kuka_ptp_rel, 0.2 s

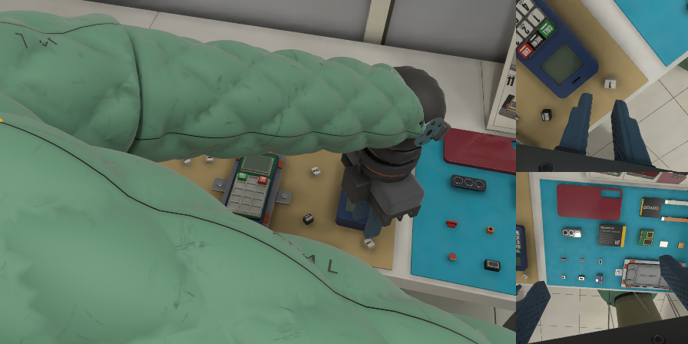R joints 92 20 -70 113 -80 108 -85, 593 81 1110, 0 0 -100, 0 -100 0, 110. L joints -37 116 20 139 89 -62 -11, 497 356 860, 0 0 -100, -96 -29 0, 21. Torso joints 580. Base. Camera 98 547 1458, 64 -7 -77, -8 -100 2

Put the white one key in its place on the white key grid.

L: PTP_REL {A1 -1.34, A2 0.72, A3 0.08, A4 0.67, A5 -1.65, A6 1.03, A7 7.23}
